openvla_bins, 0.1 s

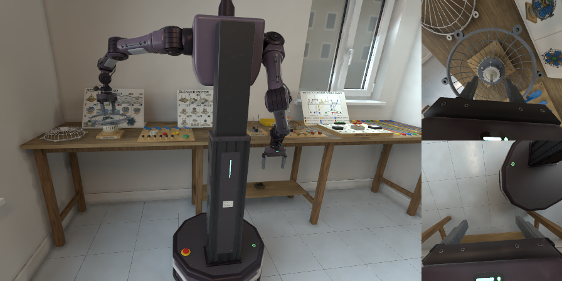R 368 154 1293, -3 95 31, -99 2 -15, 110. L -637 -172 1369, -3 95 31, 51 -26 82, 60. Base. Camera 1184, 3 -95 -31

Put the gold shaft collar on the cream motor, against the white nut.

128 128 128 128 128 128 255 134 124 125 127 120 125 140 128 128 128
